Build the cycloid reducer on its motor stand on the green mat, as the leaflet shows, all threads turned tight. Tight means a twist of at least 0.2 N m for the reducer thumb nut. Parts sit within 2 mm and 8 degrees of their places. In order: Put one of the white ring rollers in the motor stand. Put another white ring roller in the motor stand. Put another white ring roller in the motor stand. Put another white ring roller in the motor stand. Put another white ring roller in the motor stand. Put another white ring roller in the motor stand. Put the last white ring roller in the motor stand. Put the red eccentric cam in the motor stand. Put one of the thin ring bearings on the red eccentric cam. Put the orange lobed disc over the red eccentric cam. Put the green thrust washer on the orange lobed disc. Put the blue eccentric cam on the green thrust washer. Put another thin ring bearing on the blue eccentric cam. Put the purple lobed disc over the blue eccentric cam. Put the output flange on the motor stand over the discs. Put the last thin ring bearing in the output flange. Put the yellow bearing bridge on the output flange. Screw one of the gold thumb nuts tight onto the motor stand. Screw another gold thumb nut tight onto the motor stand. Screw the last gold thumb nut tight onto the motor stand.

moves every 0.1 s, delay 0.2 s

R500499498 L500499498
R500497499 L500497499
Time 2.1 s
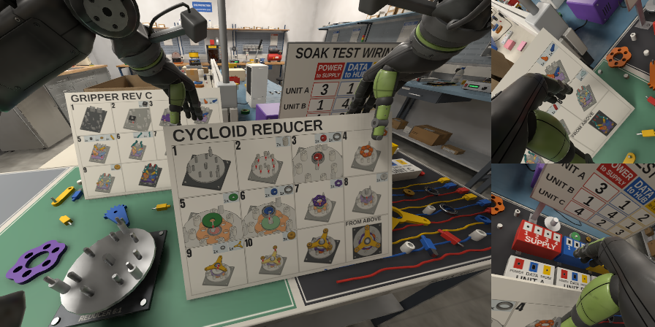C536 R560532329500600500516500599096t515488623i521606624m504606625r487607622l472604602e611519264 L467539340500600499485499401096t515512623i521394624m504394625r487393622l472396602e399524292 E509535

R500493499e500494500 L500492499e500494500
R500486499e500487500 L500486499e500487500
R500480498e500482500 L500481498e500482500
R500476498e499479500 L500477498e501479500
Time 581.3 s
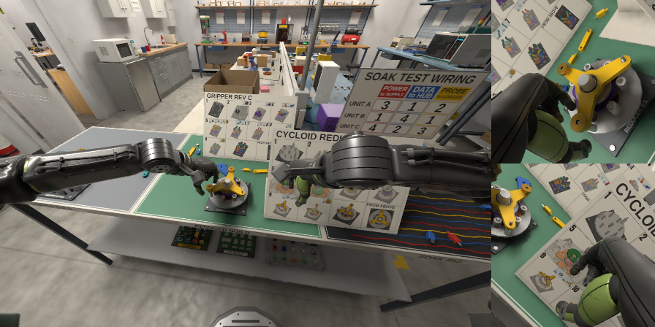C542 R533587317500600500489500599025t515519624i515575625m507544574r490540566l479539559e613550288 L469609340500600500444500417030t515484625i515423625m507456574r490460566l479461560e388552286 E500541

hold
hold
hold
L501502498t500496500i500504500
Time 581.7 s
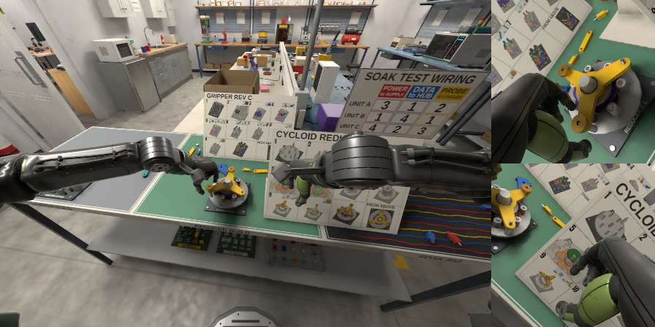C542 R533587317500600500489500599025t515519624i515575625m507544574r490540566l479539559e613550288 L469608340500600500444500417029t515484625i515423625m507456574r490460566l479461560e388552286 E500541

L501503498
L500502498t500496500i500504500
Lt500496500i500504500
Lt500499500i499500500
Lt501490498i501509498m500500499r500500499l500500499
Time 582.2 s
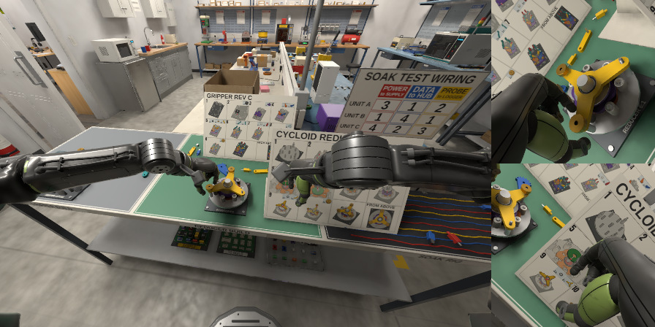C542 R533587317500600500489500599025t515519624i515575625m507544574r490540566l479539559e613550288 L469609340500600500444500417024t515481625i515427625m507456574r490460566l479461560e388552286 E500541

L500499499500498500500t500499500i500501500m500500501r499500500l500501500e501497501
L500499499500485500500t500489498i501510498m500500499r500500498l500500499e505495505
L500499498500470500500t501483496i502516496m500500497r500500497l501500497
L501499498500463500500t501481495i502519495
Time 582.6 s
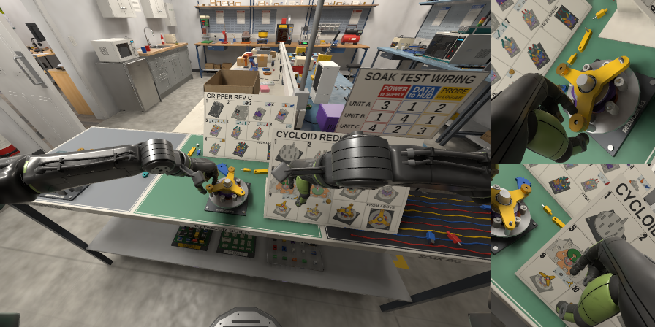C542 R533588317500600500489500599025t515519624i515575625m507544574r490540566l479539559e613550288 L469609340500600500445500417015t516474624i516432624m507456573r490460566l479461559e388552286 E500541

L500499498500463500500t499507501i499496501m500500502r500500502l500500501
L500499498500463500500t501509501i499494501m500500502r500500502l500500502
L500499498500465500500t503510501i499494501e527498521
L500498498501478500500t501504501m499500501r500500501l500500501
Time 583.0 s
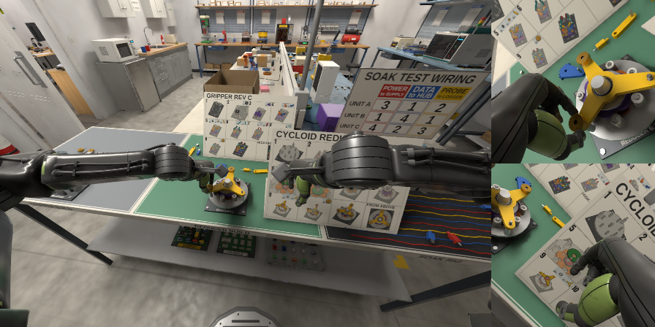C542 R533587317500600500489500599025t515519624i515575625m507544574r490540566l479539559e612550288 L469609339500600500491500400010t513470623i516434625m507456571r490460564l479461557e394551292 E500541

L500498499500492501500t500500501i499500500
Lt500498500i500501500
L500499499500500500500
hold
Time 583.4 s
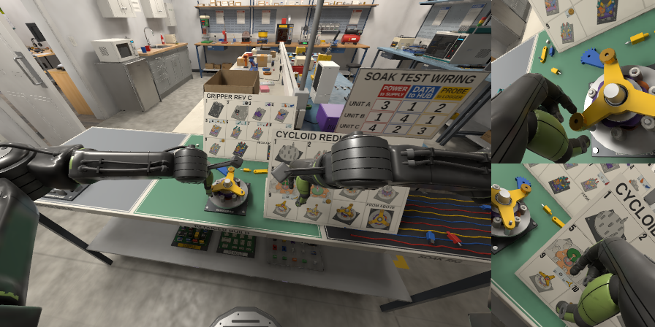C542 R533588317500600500489500599025t515519624i515575625m507544574r490540566l479539559e612550288 L469609339500600500525500403021t515478625i515429626m506456574r490460566l479461559e401551297 E500541

Li500501500
Lt500496500i500506500
L500500500
L500500502t500496500i500506500
Lt500496500i500501499
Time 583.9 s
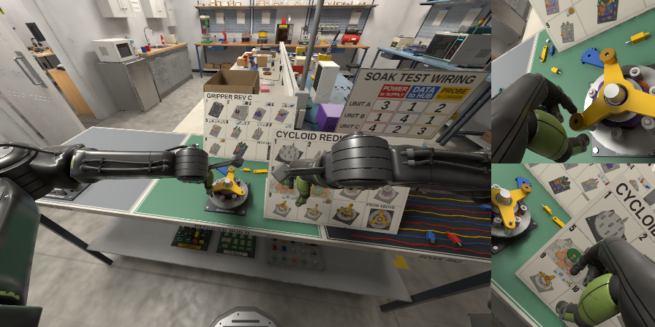C542 R533588317500600500489500599025t515519624i515575625m507544574r490540566l479539559e612550288 L469609339500600500525500403018t516476624i515430626m506456574r490460566l478461560e401551298 E500541

Lt500496500
Lt501486496i502516495m500500499r500499499l500500499
L499499499500502500500t503472489i505530488m500500497r500500497l501500497
L499499500500513500500t505461481i508540480
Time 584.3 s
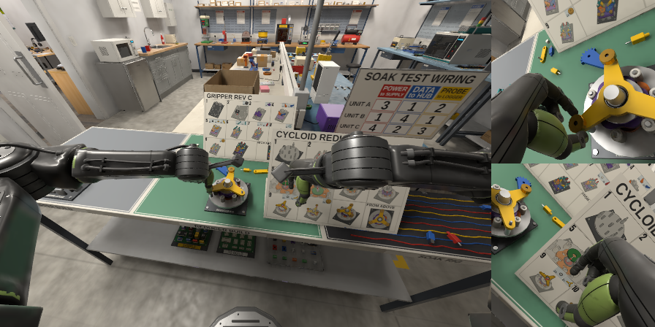C542 R533588317500600500489500599025t515519624i515575625m507544574r490540566l479539559e612550288 L469609340500600500525500403012t515472625i515434625m506456574r490460566l478461560e401551298 E500541

L500499500500522500500t504462481i508538480m500500497r500500497
L500499499501516500500m500500497r500500497l501500497
L500499499501506500500m500500497r500500497
Lt499463482m500500497r500500497
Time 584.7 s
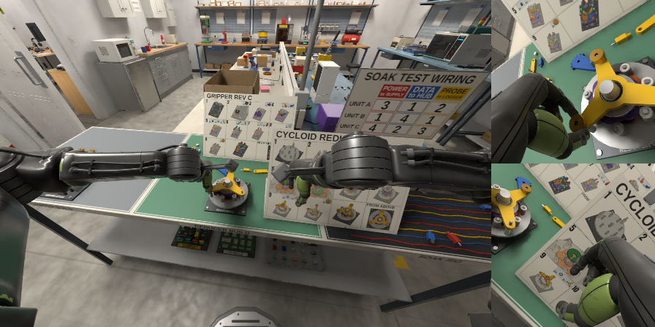C542 R533588317500600500489500599025t515519624i515575625m507544574r490540566l479539559e613550288 L469609340500600500505500400009t520470624i515437625m506456571r490460563l479461557e398552295 E500541

Lt498463482m500500497r500500497l500500498
hold
Lm500500497r500499497l500499498
L500499499500501499500
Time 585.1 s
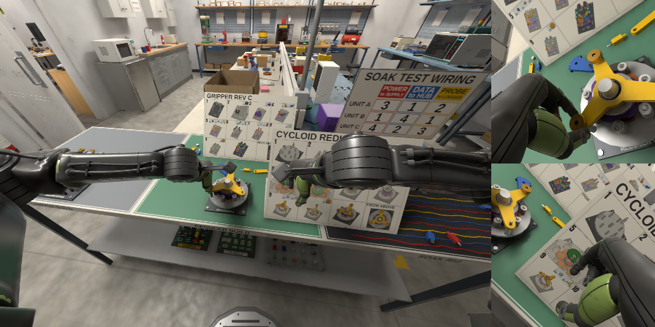C542 R533588318500600500489500599025t515519624i515575625m507544574r490540566l479539559e613550288 L469609340499600500503500400009t520470624i515437625m506456567r491460559l479461553e396552294 E500541

L500499499500506500500t497463482m500500497
L500499499500510500500i508538479m500499498r499499499l500499499
L500499499500508500500
hold
Lt495463482i508539479r500498499l500499499
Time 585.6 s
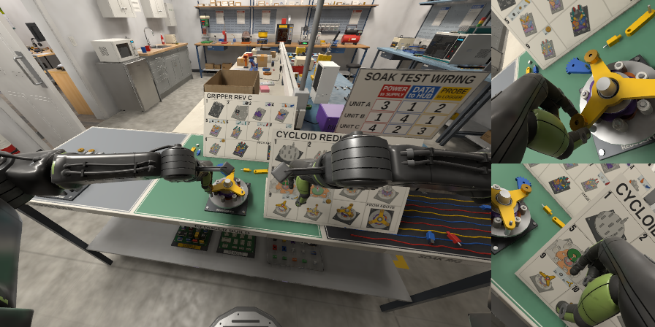C542 R533588318500600500489500599025t515519624i515575625m507544574r490540566l479539559e613550288 L469609340500600500496500400009t521470624i515437625m506456564r490459557l479460552e395552293 E500541

hold
hold
hold
L496499500500501500500
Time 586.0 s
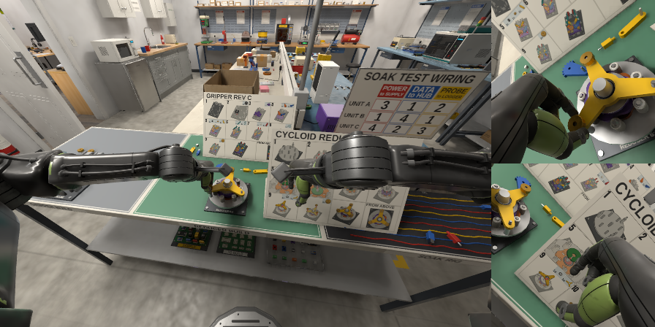C542 R533588317500600500489500599025t515519624i515575625m507544574r490540566l479539559e612550288 L469609340500600500492500400008t518469624i515437625m506455563r490458556l478458551e394552292 E500541

L496499500500506500500
L496499500500510500500e492498493
L495499500500507500500e496495495
Lt496464482e497497497
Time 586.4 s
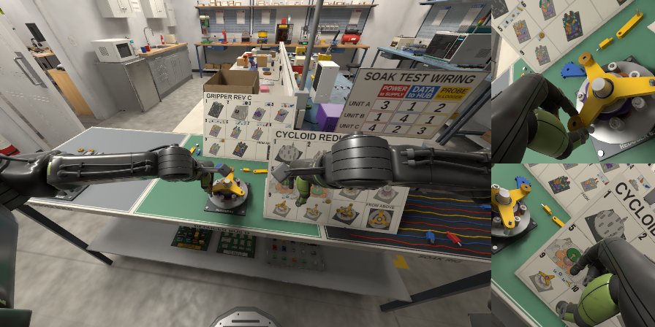C542 R533588317500600500489500599025t515519624i515575625m507544574r490540566l479539559e612550288 L469609340500600500488500401008t518469624i515437625m506455563r490457556l478458551e393552291 E500541

hold
L496499500
Lt496472489i506531486
Lt498490497i502511497
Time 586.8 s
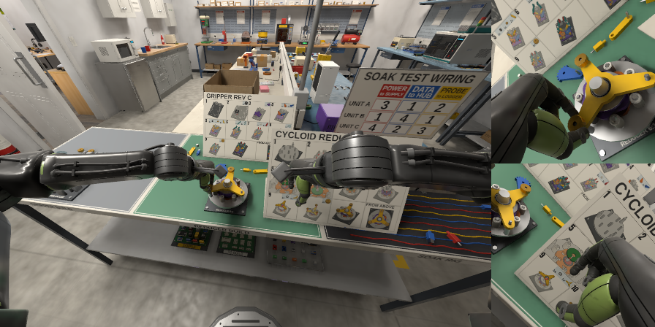C542 R533587318500600500489500599025t515519624i515575625m507544574r490540566l479539559e612550288 L469609340500600500482500402008t519469624i515437625m506455563r490457556l478458551e392551290 E500541

Lt500501500i500499500
Lt500503500i500497500
Lt499504500i500495500
Lt496514500i500486500m500502503r500502504l500502504
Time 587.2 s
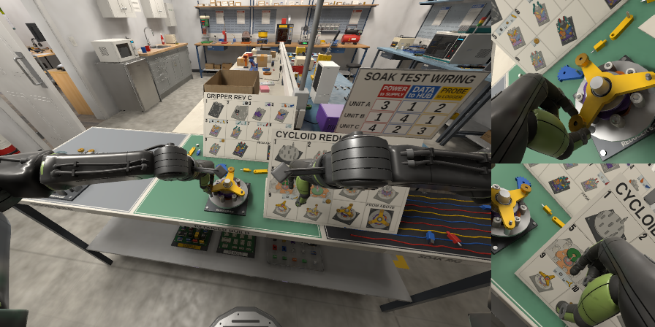C542 R533588317500600500489500599025t515519624i515575625m507544574r490540566l479539559e612550288 L469609340500600500482500402011t521471624i515435625m506455563r490457556l478458551e392551290 E500541

Lt495515500i500486500m500502507r500501504l500501503
Lt496509500i500492500m500501509r500502507l501502506
Li500499500l500501503
Lt499498500m500499505r500500504l500500503
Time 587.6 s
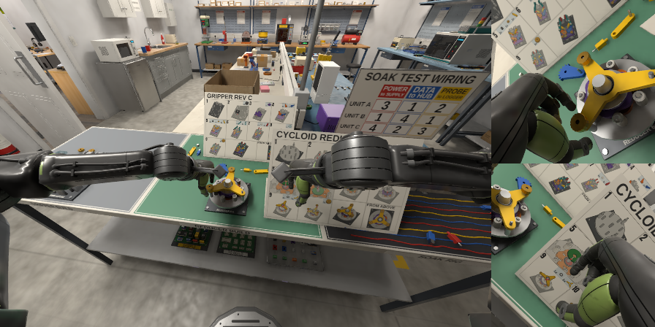C542 R533588317500600500489500599025t515519624i515575625m507544574r490540566l479539559e613550288 L469609340500600500482500402030t517484624i515422625m506457568r490459559l478460554e392551290 E500541

Lr500500502l500500502
Lr500500502
hold
Lr500500502l500500501
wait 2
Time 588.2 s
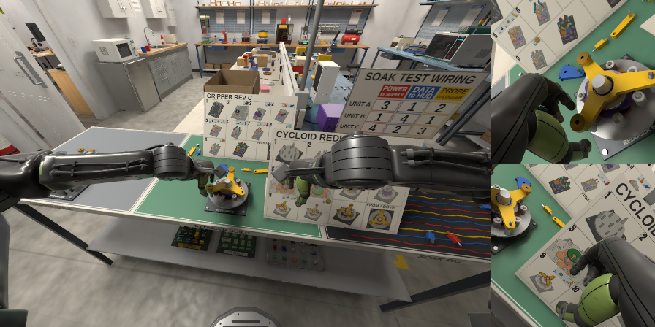C542 R533588317500600500489500599025t515519624i515575625m507544574r490540566l479539559e613550288 L469609340500600500482500402029t515484624i515423625m506456574r490459565l478460558e392551290 E500541

L501497498l501500501
L502496497
L502496498
hold
hold
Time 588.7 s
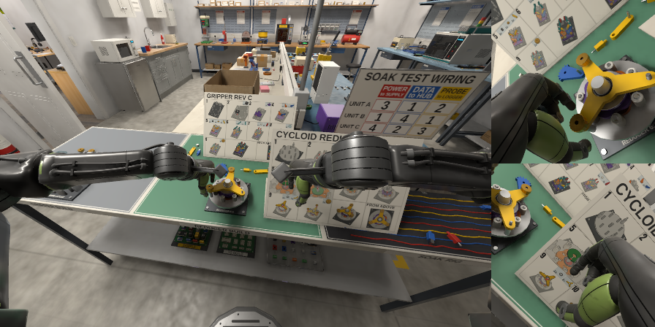C542 R533588317500600500489500599025t515519624i515575625m507544574r490540566l479539559e613550288 L469609340500600500482500402029t515484624i515423625m506456574r490459566l479460559e392551290 E500541

hold
L499501499t500495500i500505500
L499502499500500501500
Li500505500
Lt500496500i500504500
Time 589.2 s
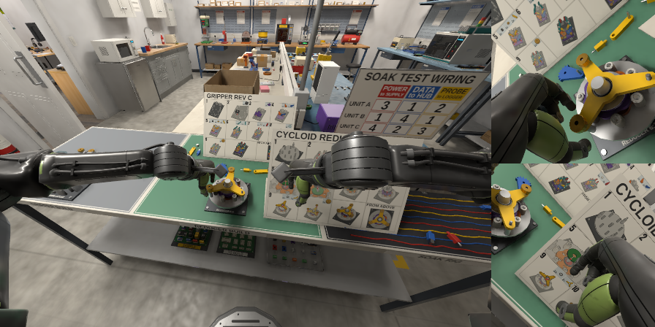C542 R533588317500600500489500599025t515519624i515575625m507544574r490540566l479539559e613550288 L469609340500600500482500402026t515482624i515425625m506456574r490459566l479460559e392551290 E500541

Lt500498500
Lt500487497i501514497m500500498r500500498l500500498
Lt500496500i500505500m500500501r500501500l500501500
Lm500500501
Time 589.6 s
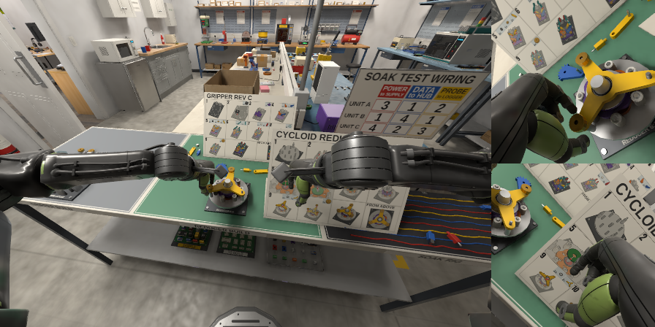C542 R533588317500600500489500599025t515519624i515575625m507544574r490540566l479539559e613550288 L469609340499600500482500402020t515477624i515429625m506456574r490459566l479460559e393551291 E500541

L500500499t500499500i500503499m500500501l500500501
Lt502482495i503519494m500500497r500499498l500499498
L500499499t503468487i505532486r500500497l501500497
Lt504465484i506535483m500500497l501500497
L500499499501502500500t504464483i506536482m500500497r500500497l501500498
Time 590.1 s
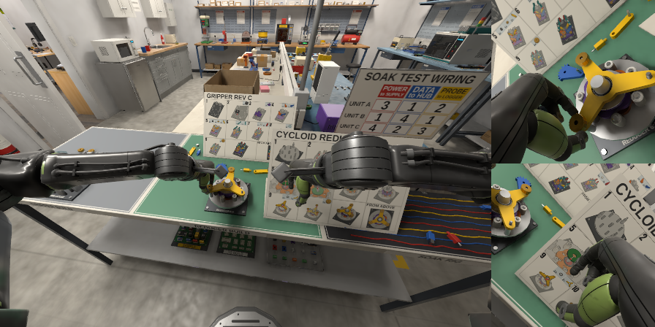C542 R533588317500600500489500599025t515519624i515575625m507544574r490540566l479539559e613550288 L469609340499600500482500402011t515471623i516435624m506456574r490460566l479461559e393551291 E500541

L501499499501513500500m500500497r500500497l500500498
L500498499500522500500m500500497l500500498
L500498500500517500500t504464483m500500497r500500497l500500498
hold
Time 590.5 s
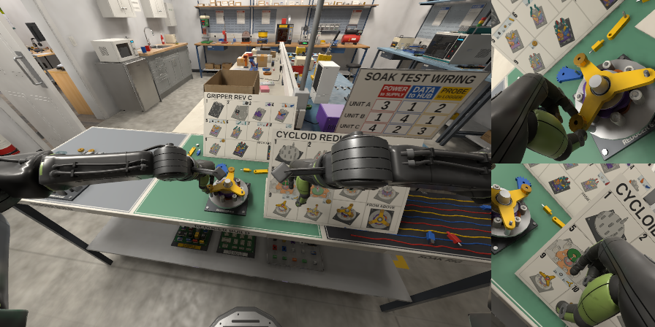C542 R533588317500600500489500599025t515519624i515575625m507544574r490540566l479539559e612550288 L469609340499600500474500403009t516470623i515437624m506456569r490460562l479461556e391551289 E500541

Lt500464483i507536481m500500497r500500497l500499498
hold
Lm500500497r500499498l500499498
L501499499
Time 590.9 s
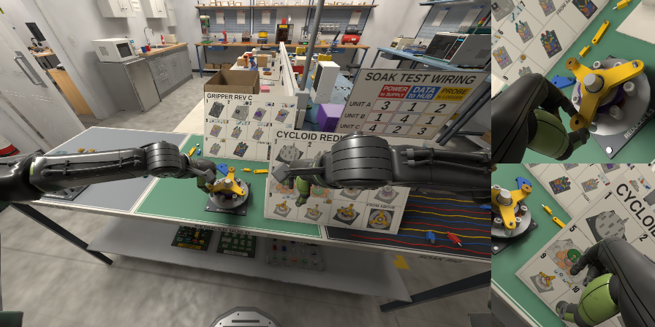C542 R533588317500600500489500599025t515519624i515575625m507544574r490540566l479539559e613550288 L469609340499600500460500408008t519470623i515437625m506456566r491460559l479460553e390551288 E500541

L501499498500501500500
L501499499500506500500t498464483m500499499r499499499l500499499
L501499499500510500500
L501499499500508500500
L501499499r500498499
